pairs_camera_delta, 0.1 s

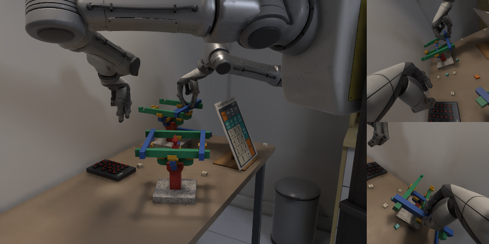R 19 -67 1340, 2 94 33, -87 -15 48, 9, tips 16 37 135, 25 62 136, 7 63 135, -11 47 60. L -195 -20 1132, 0 96 29, -7 29 -96, 25, tips 15 -30 134, 25 -71 135, 7 -71 135, -11 -43 71. Base. Camera 1288, 0 -96 -29

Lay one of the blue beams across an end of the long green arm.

R: position x=+0 y=+1 z=+1 rotation rx=-0.4 ry=+0.4 rz=+0.4 grip=-9 thumb thumb_x=+1 thumb_y=+16 thumb_z=-5 index index_x=-1 index_y=-9 index_z=-4 middle middle_x=-1 middle_y=-5 middle_z=-3 ring ring_x=+0 ring_y=-1 ring_z=+0 | L: position x=+0 y=+0 z=+0 grip=+1 thumb thumb_x=+0 thumb_y=+0 thumb_z=+0 middle middle_x=+0 middle_y=+0 middle_z=+0 ring ring_x=+0 ring_y=+0 ring_z=-1 | base forward=+0 left=+0 turn_left=+0.0
